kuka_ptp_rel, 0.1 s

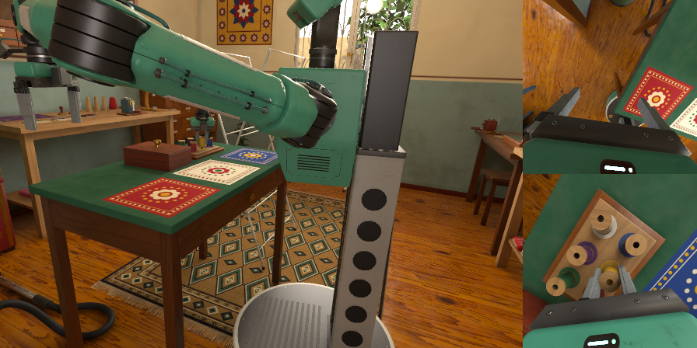R joints 92 65 -99 95 -104 82 -92, 616 -470 839, 14 -21 -97, -84 -55 0, 32. L joints 117 50 -103 89 -74 99 -142, 618 352 1040, 0 0 -100, 0 -100 0, 110. Torso joints 517. Base. Camera 26 936 1148, 19 -94 -29, -98 -21 4

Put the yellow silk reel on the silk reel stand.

R: PTP_REL {A1 -0.19, A2 0.12, A3 -0.06, A4 0.12, A5 -0.13, A6 -0.21, A7 0.07}
R: GRIP(25.7)
